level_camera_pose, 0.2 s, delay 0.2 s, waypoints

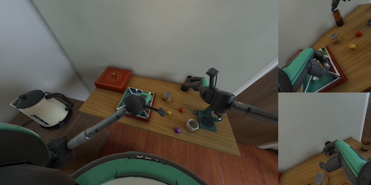R 264 368 375, -48 58 66, 81 0 59, 29, tips 15 25 124, 23 69 125, 6 69 125, -10 40 66, -21 39 60. L 41 467 279, 6 100 6, -35 8 -93, 5, tips 15 -35 124, 24 -56 126, 6 -53 125, -10 -43 56, -22 -42 51. Base. Head 8 48. Camera 543, 0 77 64, 100 1 0
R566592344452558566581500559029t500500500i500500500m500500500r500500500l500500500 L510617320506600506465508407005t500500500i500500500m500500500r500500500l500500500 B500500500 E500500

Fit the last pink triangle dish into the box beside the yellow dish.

R566592344452558565581501559030t499499500r500500499l499501499 L510619320506600506464508407000t503489497i498510496m501502499l501500500 E505499
